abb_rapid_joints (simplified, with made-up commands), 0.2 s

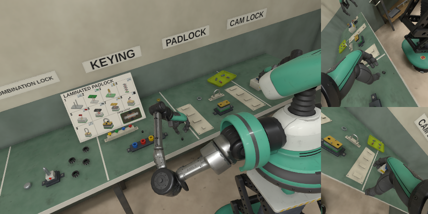R joints 94 72 -71 129 71 -77 47, 463 -202 1021, 0 -1 -100, 98 19 0, 82, tips 15 -2 124, 24 95 125, 7 95 125, -10 40 66, -22 39 59. L joints -4 63 25 116 103 -92 -59, 370 336 929, 1 -1 -100, -20 98 -1, 23, tips 15 -28 124, 24 -65 125, 6 -66 125, -10 -40 66, -22 -39 60. Torso joints 227. Camera -357 510 1701, 78 -9 -62, -22 -97 -13
T_ROB_R: MoveAbsJ [93.6,72.1,-71.0,129.3,71.2,-76.8,47.1], v10, fine, tool0;
T_ROB_R: g_MoveTo 82.0;
T_ROB_R: Set_thumb [15.1,-1.8,124.4];
T_ROB_R: Set_index [24.0,95.0,125.0];
T_ROB_R: Set_middle [6.7,95.4,125.2];
T_ROB_R: Set_ring [-9.8,40.2,65.7];
T_ROB_R: Set_little [-21.7,39.0,59.3];
T_ROB_L: MoveAbsJ [-3.9,62.6,24.9,115.8,102.8,-91.9,-58.6], v10, fine, tool0;
T_ROB_L: g_MoveTo 22.6;
T_ROB_L: Set_thumb [15.3,-27.9,124.0];
T_ROB_L: Set_index [24.1,-65.4,125.2];
T_ROB_L: Set_middle [6.2,-65.6,125.1];
T_ROB_L: Set_ring [-9.7,-40.0,66.1];
T_ROB_L: Set_little [-21.6,-38.9,59.6];
Set_torso [226.9];

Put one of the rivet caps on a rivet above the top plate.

T_ROB_R: g_MoveTo 82.2;
T_ROB_R: Set_thumb [15.4,-1.9,124.3];
T_ROB_R: Set_index [24.0,95.2,125.0];
T_ROB_R: Set_middle [6.7,95.6,125.2];
T_ROB_R: Set_ring [-9.8,40.3,65.8];
T_ROB_R: Set_little [-21.1,39.7,58.6];
T_ROB_L: MoveAbsJ [-5.1,61.5,24.3,115.2,101.1,-91.2,-60.4], v100, fine, tool0;
T_ROB_L: g_MoveTo 22.8;
T_ROB_L: Set_thumb [15.2,-27.7,124.1];
T_ROB_L: Set_index [23.4,-65.7,126.0];
T_ROB_L: Set_middle [6.2,-65.9,125.3];
T_ROB_L: Set_ring [-9.7,-40.0,65.4];
T_ROB_L: Set_little [-21.4,-38.9,59.7];
